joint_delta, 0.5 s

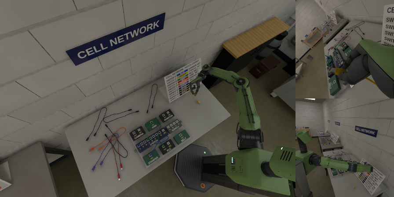R joints -34 95 58 88 147, 365 -482 1123, -21 92 -34, 97 16 -16, 1, tips 15 35 124, 16 58 125, 7 45 62, -10 43 56. Torso joints 760. Base. Camera 633 114 2116, 8 -41 -91, -97 -23 2

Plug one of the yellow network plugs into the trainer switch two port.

R642540435648613499t504529487i506470485m500500500r500500500 B500500500
